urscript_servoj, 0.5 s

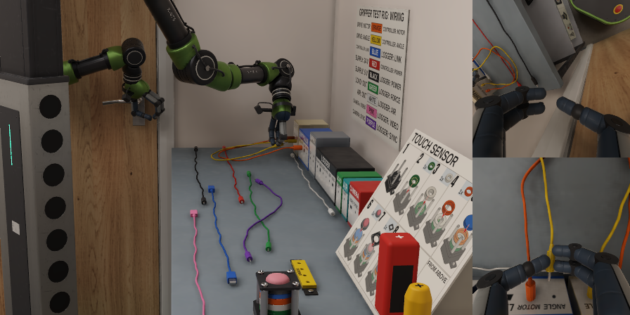R joints 1 27 63 -33 -110 -67, 582 -273 49, -5 7 -100, 51 86 3, 2, tips 0 -10 127, 12 10 133, -12 9 131. L joints -35 -20 128 -23 -110 -36, 357 79 111, 42 -29 -86, -25 88 -41, 14, tips 0 16 129, 12 -15 131, -12 -15 131. Torso joints 750. Base. Camera -955 -1773 527, 65 72 -23, 74 -67 1
servoj([0.0115, 0.4728, 1.0910, -0.5705, -1.9283, -1.1769]) # right
rq_move(250) # right
set_thumb([0.000, -0.010, 0.127]) # right
set_index([0.012, 0.010, 0.133]) # right
set_middle([-0.012, 0.009, 0.131]) # right
servoj([-0.6122, -0.3550, 2.2301, -0.4072, -1.9186, -0.6346]) # left
rq_move(227) # left
set_thumb([0.000, 0.016, 0.129]) # left
set_index([0.012, -0.015, 0.131]) # left
set_middle([-0.012, -0.015, 0.131]) # left
set_torso([0.750])
set_base([0.000, 0.000, 0.0000])

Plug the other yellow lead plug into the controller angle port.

servoj([0.0678, 0.2167, 1.4738, -0.6113, -1.9427, -1.1813]) # right
rq_move(255) # right
set_thumb([0.000, -0.002, 0.122]) # right
set_index([0.012, 0.003, 0.128]) # right
set_middle([-0.012, 0.000, 0.125]) # right
servoj([-0.6101, -0.3543, 2.2294, -0.4067, -1.9179, -0.6371]) # left
rq_move(225) # left
set_thumb([0.000, 0.017, 0.130]) # left
set_base([0.000, 0.000, -0.0003])
